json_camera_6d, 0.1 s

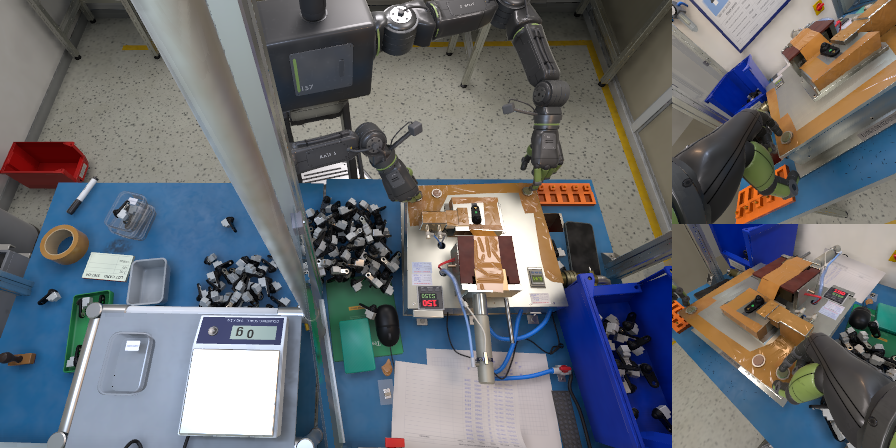R 217 -97 1019, 48 4 88, 32 92 -22, 6, tips 15 32 125, 15 62 125, 6 43 74, -10 40 66, -21 39 59. L 529 -126 1044, 3 59 80, 2 -80 59, 41, tips 15 -8 117, 15 -84 118, 6 -44 74, -10 -41 66, -21 -39 59. Base. Camera 1014, -3 -41 -91
{"right": {"position": [0.217, -0.097, 1.019], "rotation": [0.819, -0.382, -0.428, 0.317, 0.923, -0.217], "gripper": 0.006, "thumb": [0.015, 0.032, 0.125], "index": [0.015, 0.062, 0.125], "middle": [0.006, 0.043, 0.074], "ring": [-0.010, 0.040, 0.066], "little": [-0.021, 0.039, 0.059]}, "left": {"position": [0.529, -0.126, 1.044], "rotation": [-0.999, 0.003, 0.039, 0.021, -0.805, 0.593], "gripper": 0.041, "thumb": [0.015, -0.008, 0.117], "index": [0.015, -0.084, 0.118], "middle": [0.006, -0.044, 0.074], "ring": [-0.010, -0.041, 0.066], "little": [-0.021, -0.039, 0.059]}, "base": [0.000, 0.000, 0.000]}

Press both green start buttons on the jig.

{"right": {"position": [0.218, -0.092, 1.033], "rotation": [0.819, -0.382, -0.428, 0.316, 0.923, -0.217], "gripper": 0.006, "thumb": [0.014, 0.032, 0.124], "index": [0.015, 0.062, 0.125], "middle": [0.006, 0.043, 0.075], "ring": [-0.010, 0.040, 0.066], "little": [-0.021, 0.039, 0.059]}, "left": {"position": [0.529, -0.121, 1.057], "rotation": [-0.999, 0.002, 0.039, 0.021, -0.806, 0.592], "gripper": 0.041, "thumb": [0.015, -0.008, 0.116], "index": [0.015, -0.084, 0.117], "middle": [0.006, -0.043, 0.074], "ring": [-0.010, -0.041, 0.066], "little": [-0.021, -0.039, 0.059]}, "base": [0.000, 0.000, 0.000]}
